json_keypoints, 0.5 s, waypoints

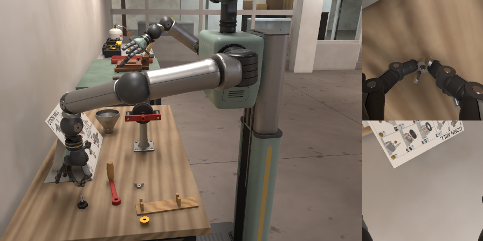R 460 -407 415, 68 52 -51, -24 82 52, 126, tips 0 -86 138, 23 83 141, 0 84 141, -23 84 141. L 635 135 52, 0 -3 -100, -88 48 -2, 11, tips 0 15 144, 23 -84 142, 0 -13 146, -23 -82 143. Base. Camera 406 1207 696, -13 -92 -36, -99 14 1
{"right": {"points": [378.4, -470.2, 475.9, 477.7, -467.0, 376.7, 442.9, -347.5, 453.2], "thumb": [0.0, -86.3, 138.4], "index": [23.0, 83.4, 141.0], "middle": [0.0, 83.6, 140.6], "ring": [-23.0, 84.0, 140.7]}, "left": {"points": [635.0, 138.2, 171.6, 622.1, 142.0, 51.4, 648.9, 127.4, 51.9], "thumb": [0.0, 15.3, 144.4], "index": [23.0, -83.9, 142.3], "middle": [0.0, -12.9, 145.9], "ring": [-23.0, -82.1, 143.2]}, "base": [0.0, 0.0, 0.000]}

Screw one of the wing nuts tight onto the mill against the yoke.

{"right": {"points": [378.9, -469.9, 476.3, 478.3, -466.8, 377.0, 443.5, -347.2, 453.4], "thumb": [0.0, -86.2, 138.5], "index": [23.0, 83.7, 140.8], "middle": [0.0, 84.2, 141.2], "ring": [-23.0, 83.7, 140.5]}, "left": {"points": [582.0, 164.6, 227.1, 570.2, 115.5, 117.8, 589.4, 110.3, 119.9], "thumb": [0.0, 6.1, 141.6], "index": [23.0, -79.5, 144.5], "middle": [0.0, 0.1, 140.4], "ring": [-23.0, -78.3, 144.6]}, "base": [0.0, 0.1, 0.000]}
